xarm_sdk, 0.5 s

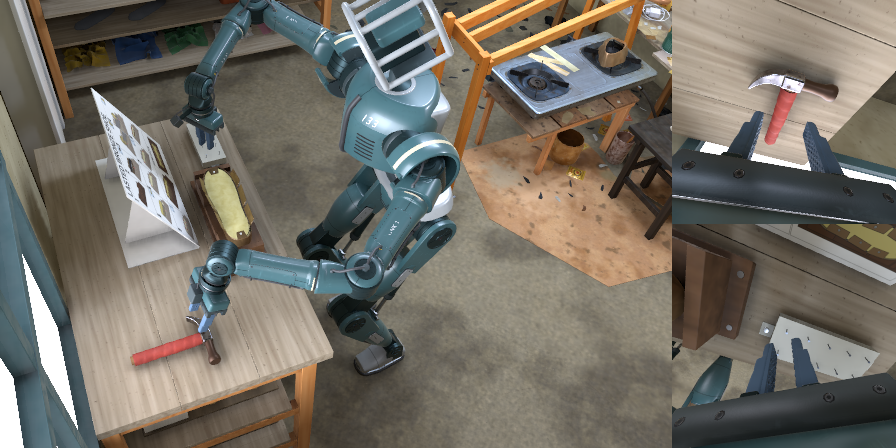R 447 -298 85, -2 0 -100, 56 -83 -1, 20. L 635 277 108, 33 -1 -94, -7 100 -3, 50. Base. Camera 763 1140 1476, -30 -57 -77, -91 40 7
right.set_servo_cartesian([447.3, -298.4, 84.8, -179.3, 0.7, 33.8])
right.set_gripper_position(155)
left.set_servo_cartesian([635.1, 277.0, 108.0, -178.1, 19.3, -175.4])
left.set_gripper_position(389)
base.move(0.0, 0.0, 0.0)

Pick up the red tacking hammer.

right.set_servo_cartesian([446.0, -307.3, 66.2, -179.6, 0.5, 30.3])
left.set_servo_cartesian([651.3, 275.0, 99.6, -179.2, 20.4, -180.2])
base.move(-0.1, -0.1, 0.0)
